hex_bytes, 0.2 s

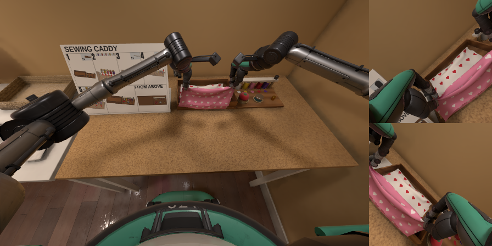R 214 348 451, 0 100 2, -26 -2 97, 0, tips 16 34 124, 22 45 124, 7 44 125, -10 43 56, -22 42 51. L 7 348 443, 0 100 3, -9 3 -100, 0, tips 17 -32 124, 24 -45 124, 7 -44 124, -11 -43 56, -22 -42 51. Base. Camera 1294, 0 82 57, 100 0 0

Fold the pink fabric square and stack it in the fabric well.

7D98818407DE7F7802FFF8008008008008008008008008008008008008008008007F678E83D81C7FD800FFF800800800800800800800800800800800800800800800800800800
